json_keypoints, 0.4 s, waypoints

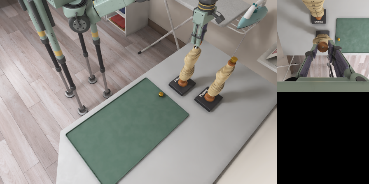R 772 307 359, 13 0 -99, 0 -100 0, 32. Base. Camera 1085 -377 937, -40 40 -83, 67 74 4
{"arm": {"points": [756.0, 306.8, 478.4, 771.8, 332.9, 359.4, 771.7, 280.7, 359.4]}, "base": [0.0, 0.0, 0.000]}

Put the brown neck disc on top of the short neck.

{"arm": {"points": [757.9, 306.4, 477.8, 773.9, 329.2, 358.9, 773.9, 284.2, 358.8]}, "base": [-0.1, 0.0, 0.000]}
